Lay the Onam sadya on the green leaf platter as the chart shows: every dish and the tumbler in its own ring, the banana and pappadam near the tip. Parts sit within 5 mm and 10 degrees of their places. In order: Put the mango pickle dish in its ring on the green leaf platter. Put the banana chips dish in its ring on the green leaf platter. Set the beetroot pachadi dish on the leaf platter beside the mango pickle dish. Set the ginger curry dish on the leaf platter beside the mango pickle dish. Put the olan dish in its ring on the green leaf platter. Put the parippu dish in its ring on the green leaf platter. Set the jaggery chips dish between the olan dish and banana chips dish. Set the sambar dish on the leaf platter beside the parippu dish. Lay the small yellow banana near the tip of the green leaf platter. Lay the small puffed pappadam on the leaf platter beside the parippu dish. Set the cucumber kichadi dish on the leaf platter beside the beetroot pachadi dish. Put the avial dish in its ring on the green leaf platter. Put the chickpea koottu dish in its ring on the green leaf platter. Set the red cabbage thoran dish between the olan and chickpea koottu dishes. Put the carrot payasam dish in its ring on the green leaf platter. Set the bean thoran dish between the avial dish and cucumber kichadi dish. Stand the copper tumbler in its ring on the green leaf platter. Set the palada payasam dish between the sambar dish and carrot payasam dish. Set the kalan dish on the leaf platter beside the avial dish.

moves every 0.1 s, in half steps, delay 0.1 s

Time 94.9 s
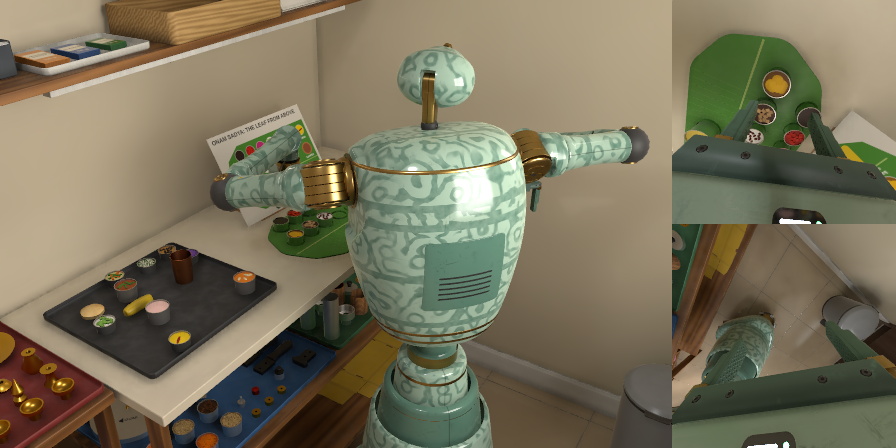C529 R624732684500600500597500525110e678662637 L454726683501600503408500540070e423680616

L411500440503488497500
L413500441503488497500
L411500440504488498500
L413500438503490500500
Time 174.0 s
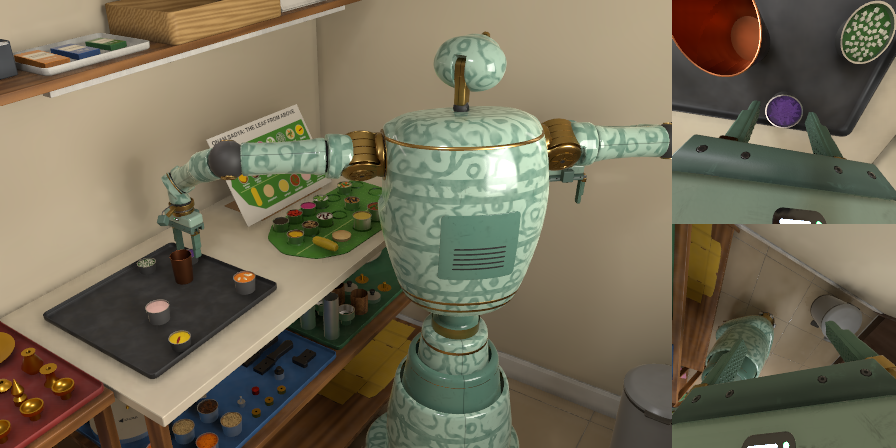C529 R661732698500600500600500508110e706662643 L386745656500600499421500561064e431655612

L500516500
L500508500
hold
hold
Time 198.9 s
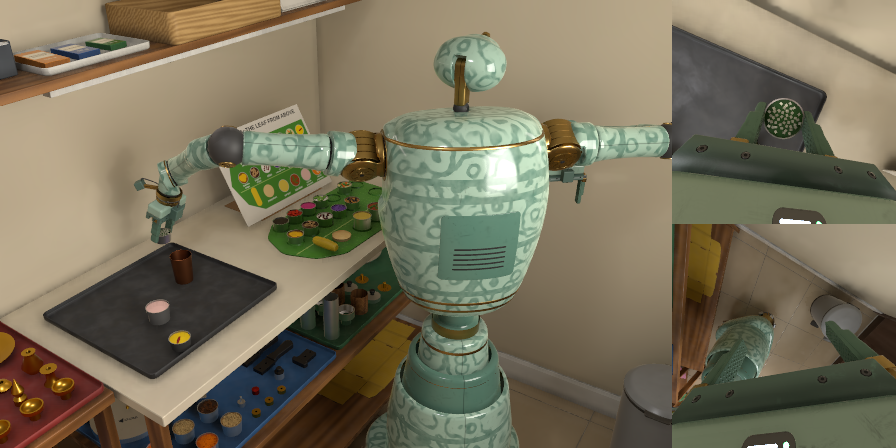C529 R661732698500600500600500508110e706662643 L372728659468593516547500588049e433642604

L586500572501526499500
L586500572500526500500
L586500572500526500500
L586498572501528499500
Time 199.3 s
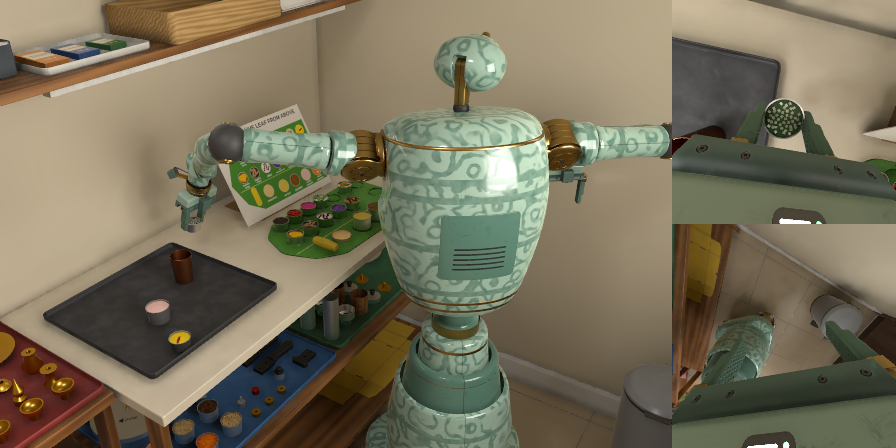C529 R661732698500600500600500508110e706662643 L391728675472593522564501577049e433642605

L588498573501528499500
L586500572501526499500
L585500570501526499500
L586498572501526499500
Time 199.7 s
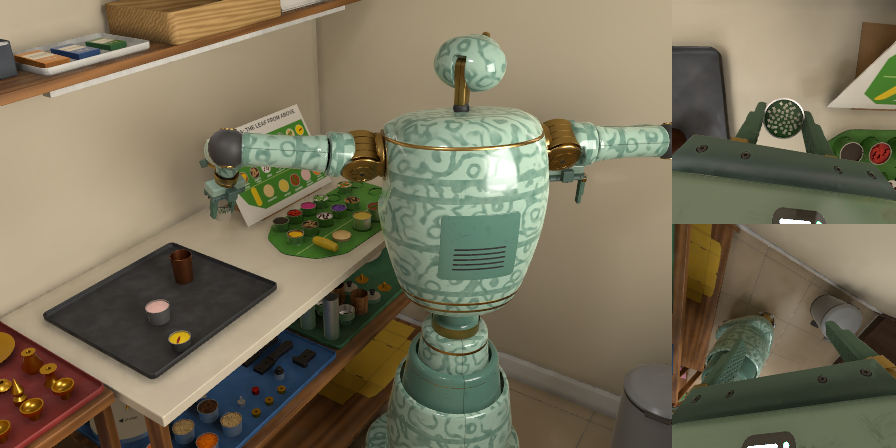C529 R661732698500600500600500508110e706662643 L411728691478593528578500562049e431648610

L588498570500526500500
L588500570500526500500
L586500572501526499500
L585498570501526499500
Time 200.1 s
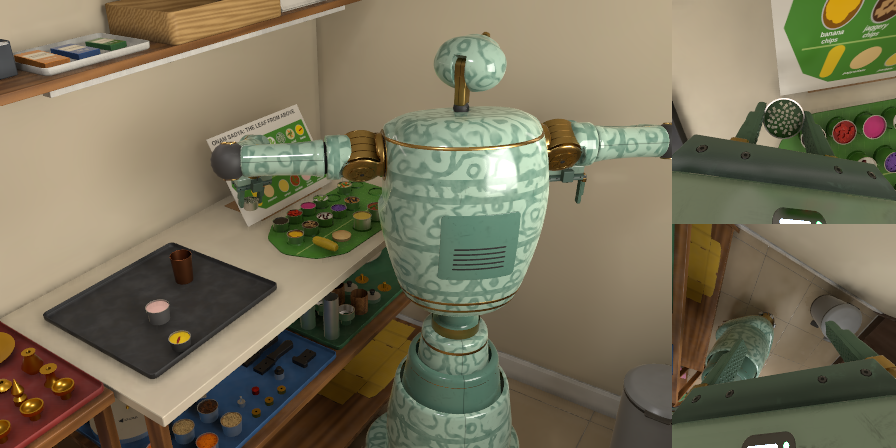C529 R661732698500600500600500508110e706662643 L430728707484594531589500545049e430661620

L586498569500526500500e511558559
L588498570501526501500
L586498572503526500500
L586500569501526499500
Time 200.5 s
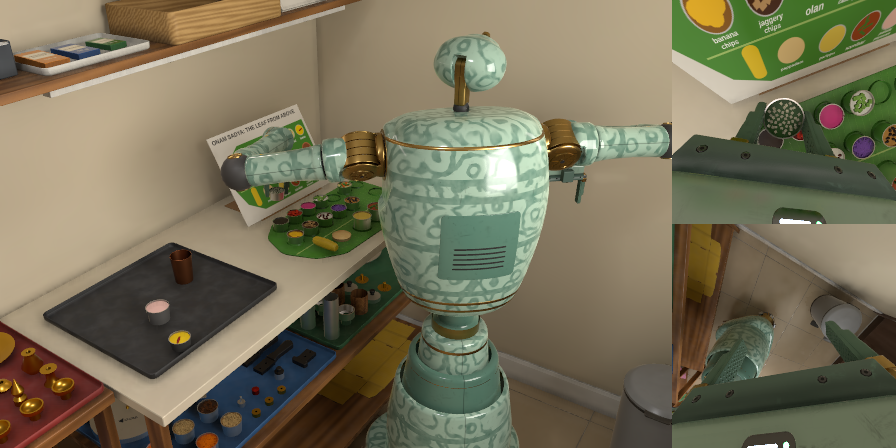C529 R661732698500600500600500508110e706662643 L449728723490593534596500527049e434674635

L586498569500526500500
L588498570500526500500
L588498570501526501500
L586498566503526500500
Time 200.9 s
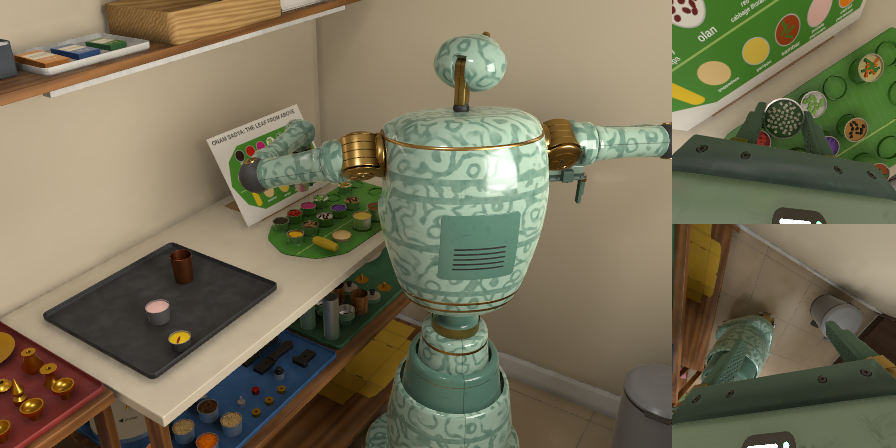C529 R661732698500600500600500508110e706662643 L471728741498594535600501504049e444683653

L582500562501524499500
L574502558501522499500
L560508547503518500500
L544516535501514501500
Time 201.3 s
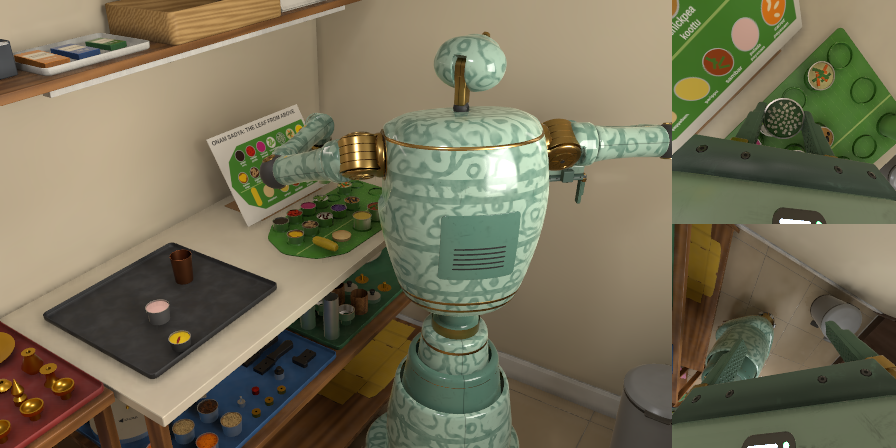C529 R661732698500600500600500508110e706662643 L484729752504594535599500490049e455687666

L523522519500508500500
L510522507
L503514500
hold
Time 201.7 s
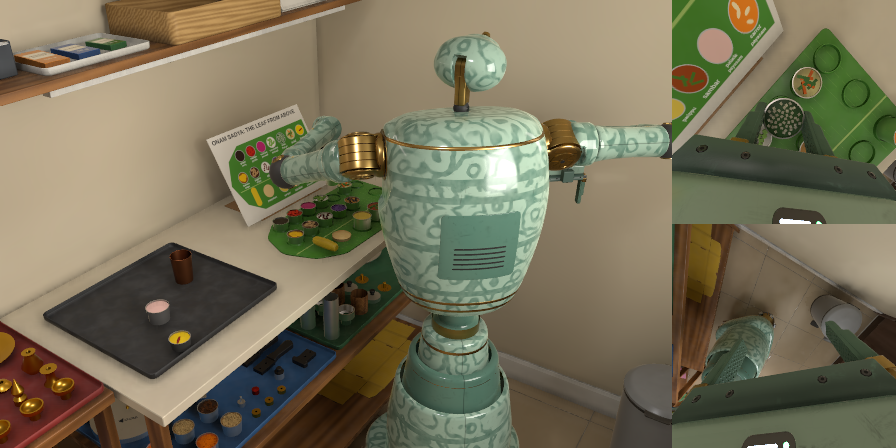C529 R661732698500600500600500508110e706662643 L488733755505594535599500486049e459689669

hold
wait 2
L499512501
L500528503
L501542501
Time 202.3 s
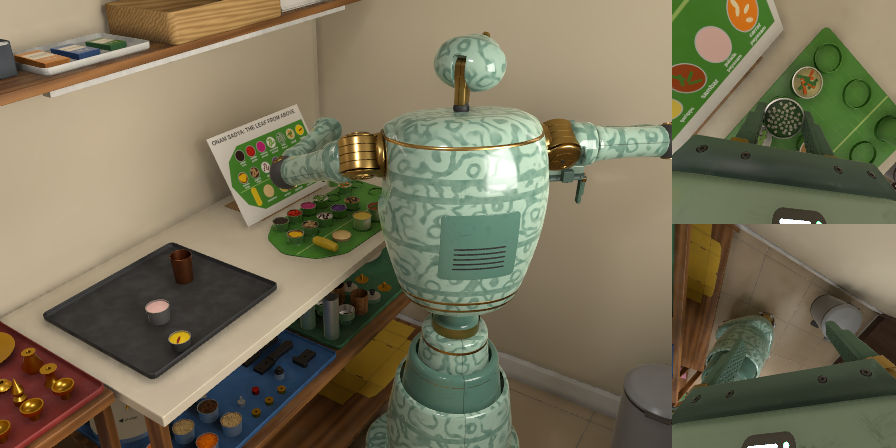C529 R661732697500600500600500508110e706662643 L488736755505594535599500486049e459690669

L501550501
L500544500
L501530499
L501514499
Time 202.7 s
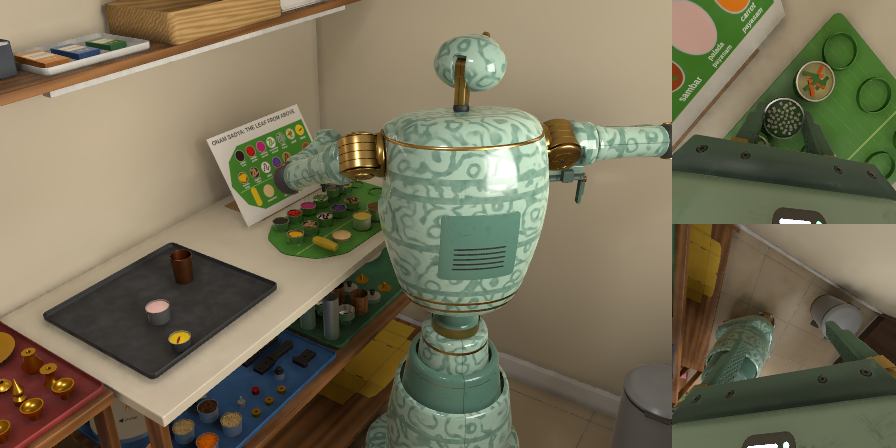C529 R661732698500600500600500508110e706662643 L488745755505594535599500486049e462694668

L500506500500500500514
hold
hold
hold
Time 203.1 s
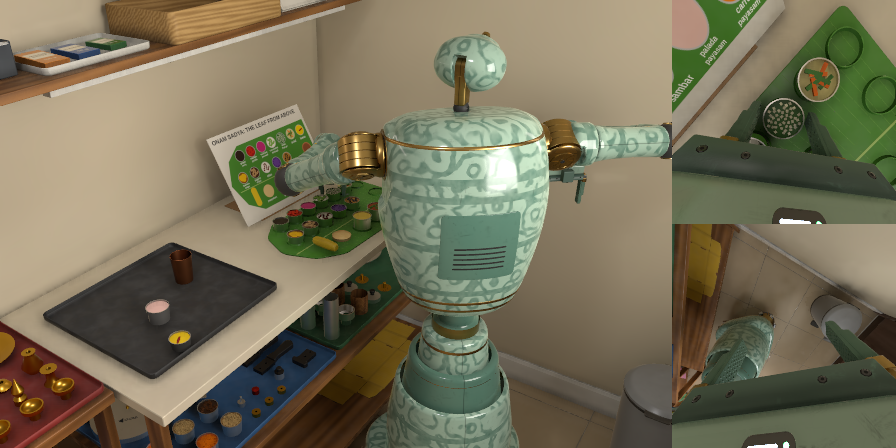C529 R661732698500600500600500508110e706662643 L488747755505594535599500486063e462694668

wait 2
L499484499
L499468499
L496450496
L491438489500496500500
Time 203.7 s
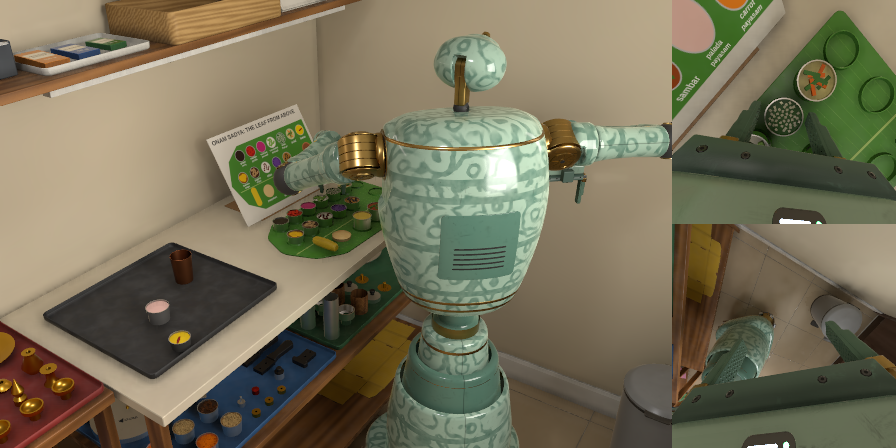C529 R661732698500600500600500508110e706662643 L488742755505594535599500486063e460692668

L478442474497490500500
L465452459494486500506
L448470441492480500500
L435484423489474500500
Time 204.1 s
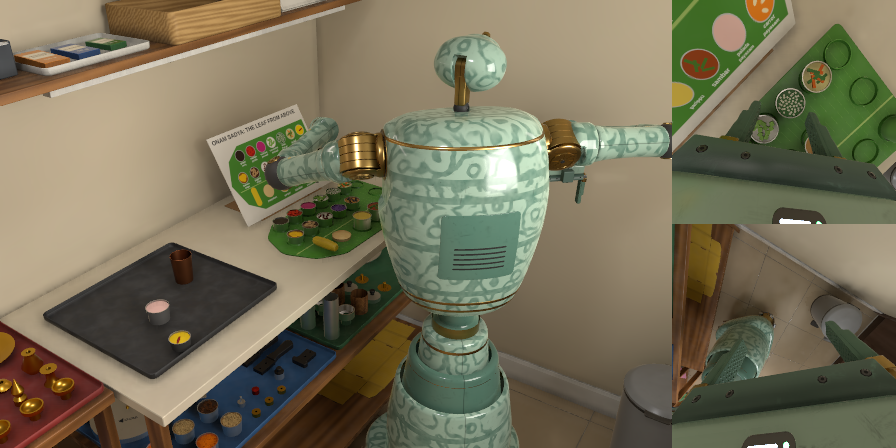C529 R661732698500600500600500508110e706662643 L480730746501595533600500497069e452686662

L429494415487470499500
L427496414487468499500
L426496412486468498500
L427498414486468498500
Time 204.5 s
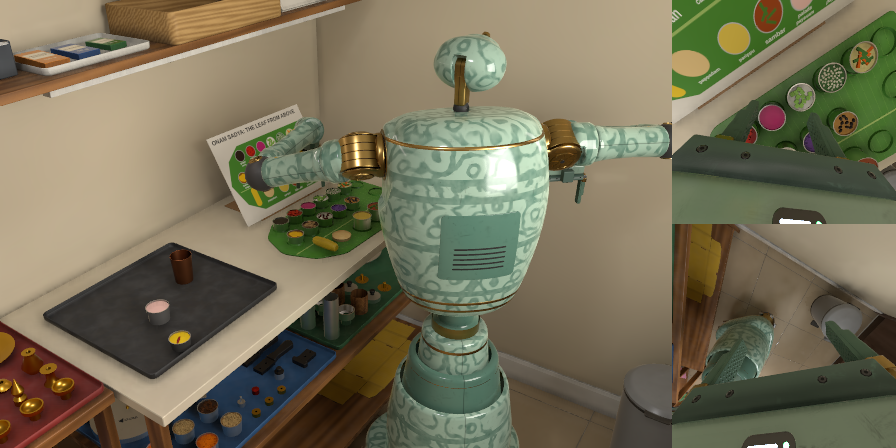C529 R661732698500600500600500508110e706662643 L467729730496597525598500517069e440680648

L427496411487468496500
L427496411487470496500
L427496411487468496500
L429496412488468495500
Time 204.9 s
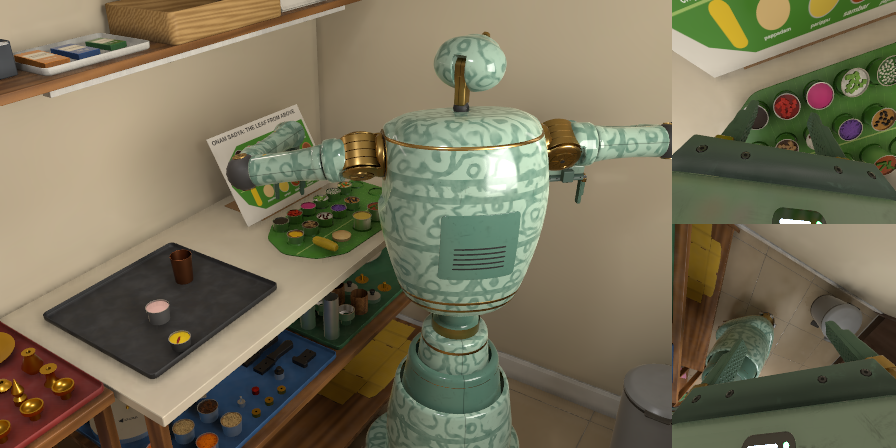C529 R661732697500600500600500508110e706662643 L451728711493599515592500540069e433670632

L429494412490470493500
L427494411488468492500
L429494412488468492500
L432496415490470493500
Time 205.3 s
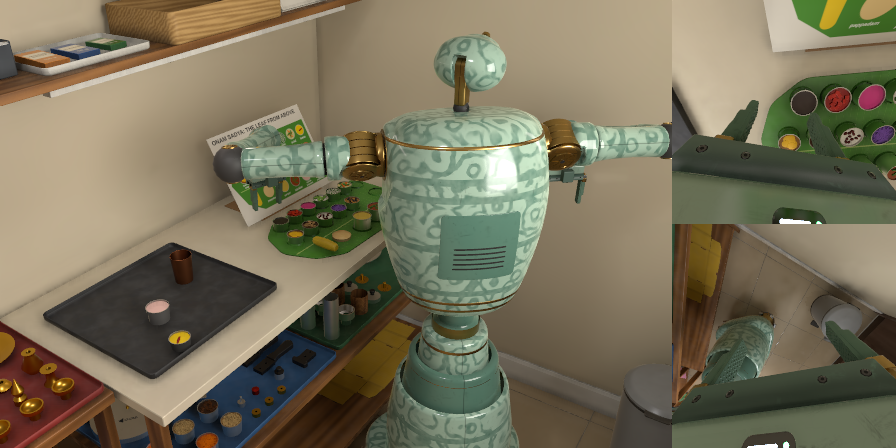C529 R661732697500600500600500508110e706662643 L433727690496600506578499563069e430656616

L432494415490470493500
L432494415490468493500
L433494413491468492500
L432494415493470490500e511466461
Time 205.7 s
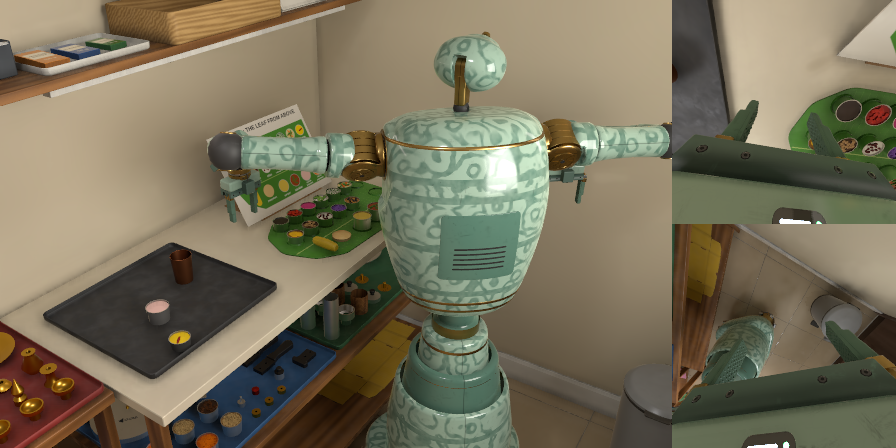C529 R661732697500600500600500508110e706662643 L420726673501600499563500578069e432644606

L432492415493470490500
L432494415493470490500
L433494416494470492500
L432494418494470492500
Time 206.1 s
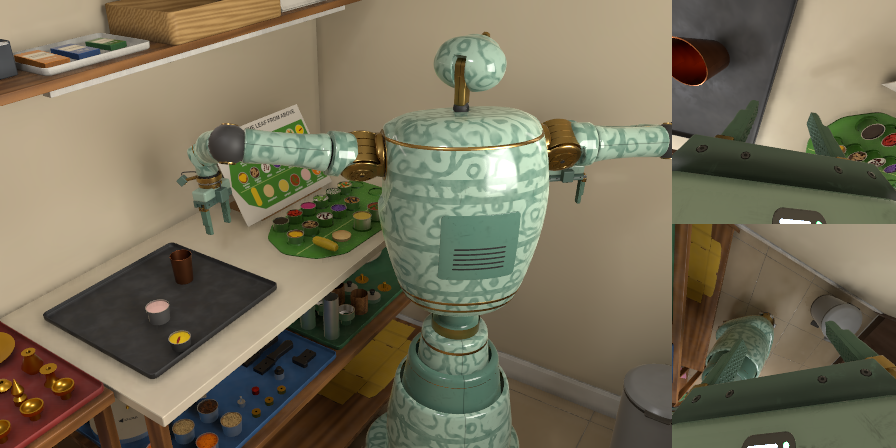C529 R661732697500600500600500508110e706662643 L405725655509600496543499590069e434640600

L436494422495470490500
L444494431497474492500
L454494444497480494500
L464496453497484494500
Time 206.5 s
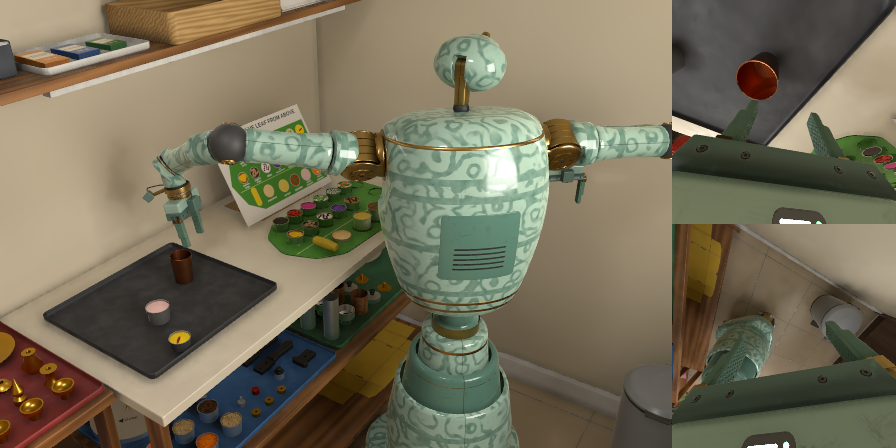C529 R661732697500600500600500508110e706662643 L392723638517598497523499597069e434640599

L473498464498486496500
L482498478499492499500
L491498489499496499500
hold
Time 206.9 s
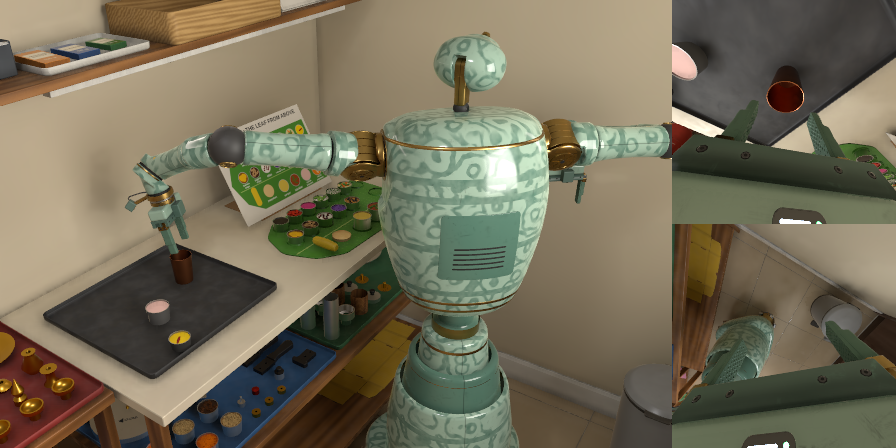C529 R661732697500600500600500508110e706662643 L387723632520598497515500599069e434642600

hold
hold
hold
L501514501
L503532503
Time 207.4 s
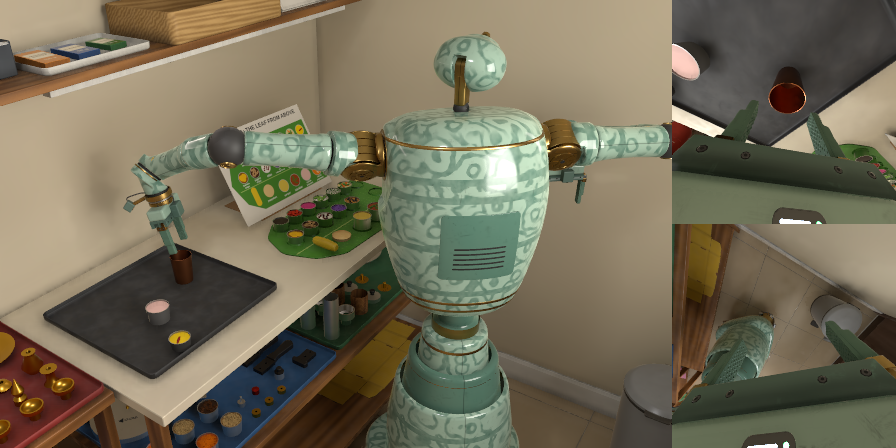C529 R661732697500600500600500508110e706662643 L387724631520598497514500599069e434643600

L503548503
L504556501
L504548501
L501530501
